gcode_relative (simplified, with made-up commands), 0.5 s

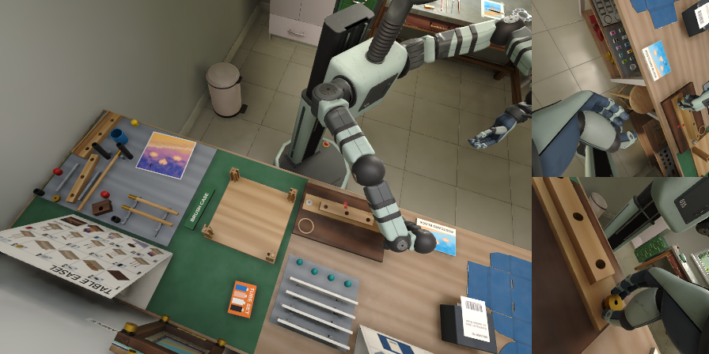R 511 -234 47, 0 0 -100, -86 52 0, 24, tips 13 21 105, 20 56 105, 5 59 105, -8 34 56. L 474 140 244, -32 -91 -28, -39 -14 91, 20, tips 12 -23 105, 18 -55 105, 3 -55 105, -10 -56 102. Base. Camera 439 -750 962, -33 26 -91, 57 82 3

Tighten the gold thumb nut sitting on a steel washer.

T1 G91 G1 X0.2 Y1.1 Z-0.3 A-0.2 B0.1 C-37.5 S5.3
T1 M100 (thumb) -0.3 5.5 -0.4
T1 M100 (index) -0.1 -3.2 -1.0
T1 M100 (middle) 0.0 -2.6 -0.3
T1 M100 (ring) 0.0 0.0 -4.7
T2 G91 G1 X-0.1 Y-0.9 Z0.2 A0.0 B0.0 C0.0 S19.1
